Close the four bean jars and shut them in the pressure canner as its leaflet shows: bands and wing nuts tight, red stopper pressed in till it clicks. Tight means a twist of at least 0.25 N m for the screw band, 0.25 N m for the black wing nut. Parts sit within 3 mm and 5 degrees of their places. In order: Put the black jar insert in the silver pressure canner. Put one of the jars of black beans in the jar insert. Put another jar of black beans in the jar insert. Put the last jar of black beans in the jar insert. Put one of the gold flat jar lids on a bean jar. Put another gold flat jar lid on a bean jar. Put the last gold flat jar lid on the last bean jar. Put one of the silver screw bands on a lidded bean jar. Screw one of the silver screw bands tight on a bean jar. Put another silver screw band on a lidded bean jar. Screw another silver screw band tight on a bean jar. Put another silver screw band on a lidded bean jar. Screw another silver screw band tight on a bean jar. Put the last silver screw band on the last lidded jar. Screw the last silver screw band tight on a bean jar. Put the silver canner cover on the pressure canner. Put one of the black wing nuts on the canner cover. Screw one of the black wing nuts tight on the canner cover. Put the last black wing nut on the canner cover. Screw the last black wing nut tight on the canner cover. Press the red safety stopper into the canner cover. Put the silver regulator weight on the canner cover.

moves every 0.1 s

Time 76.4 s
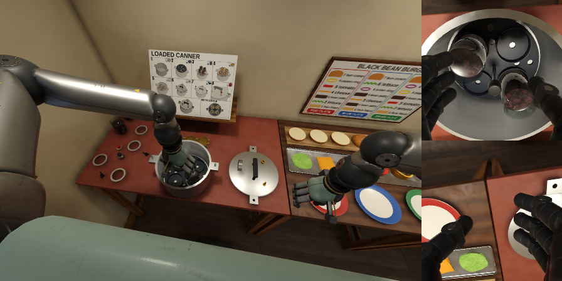C554 R585641294500600501402499521046t500470645i523532647m500532647r477533647e640537256 L468644328500600500402500520081t500551645i523451647m500452647r477451647e402543322

L489497499500461500500
L487497499500461500500
L485496499500461500500e487496492
L482495499500461501500e489488493
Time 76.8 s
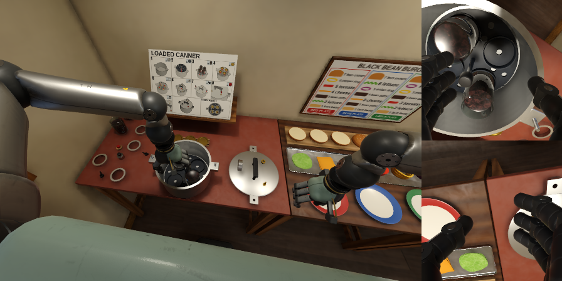C554 R585641294500600501402499521046t500470645i523532647m500532647r477533647e640537256 L463643328500600500405500469081t500551645i523451647m500452647r477451647e396542319

L480494499500461501500e487491491
L479494499501462500500e481496487
L479495499500469500500
L482495499500477500500
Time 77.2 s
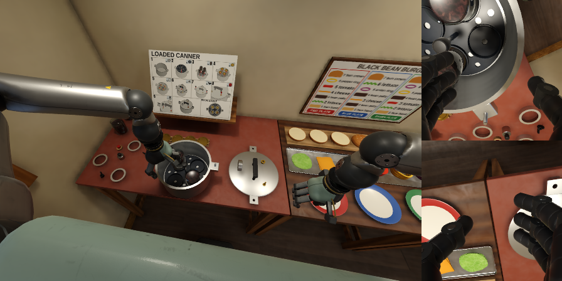C554 R585642294500600501402499521046t500470645i523532647m500532647r477533647e640538257 L453641328500600500438500421081t500551645i523451647m500452647r477451647e389541314

L490497499500487500500
hold
hold
hold
